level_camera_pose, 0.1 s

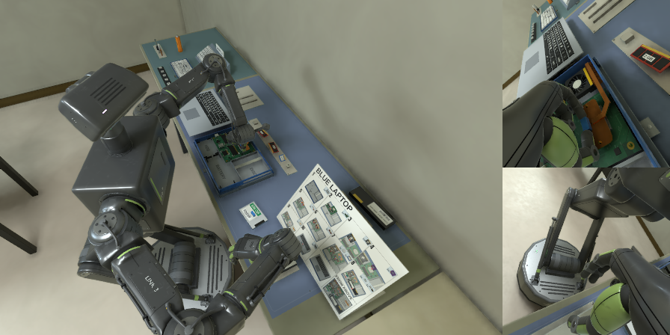R -31 841 311, 0 100 0, -93 0 38, 56, tips 15 11 124, 24 82 126, 6 83 125, -10 40 66, -22 39 60. L -66 907 872, 2 100 6, 43 4 -90, 7, tips 17 -31 104, 18 -63 106, 7 -43 66, -10 -41 58, -22 -41 53. Base. Camera 1737, -2 77 64, 100 2 0
R492710328500600500407500538056t500500500i500500500m500500500r500500500l500500500 L484727468502600506543504410007t500500500i500500500m500500500r500500500l500500500 B500500500

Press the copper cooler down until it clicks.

Ri500501500r500500499 L483726468502600506542504410007t500502501i500503500m500499499r500500499l500500499
